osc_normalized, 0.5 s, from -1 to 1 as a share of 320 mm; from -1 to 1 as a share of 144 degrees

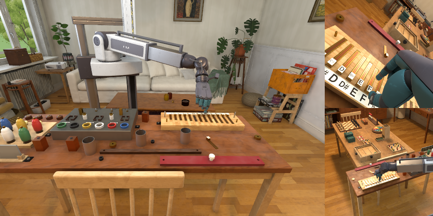R 676 412 69, -3 1 -100, 94 -33 -3, 11, tips 15 26 122, 15 69 123, 6 36 87, -9 31 78, -18 32 70. Base. Camera 1284 -46 426, -84 31 -44, 34 94 2

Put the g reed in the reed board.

[0.313, -0.151, 0.048, -0.004, -0.015, 0.092, 0.75, 0.000, 0.000, 0.000, 0.000, 0.000, 0.000, 0.000, 0.000, 0.000, 0.000, 0.000, 0.000, 0.000, 0.000, 0.000, 0.000, 0.000, 0.000]
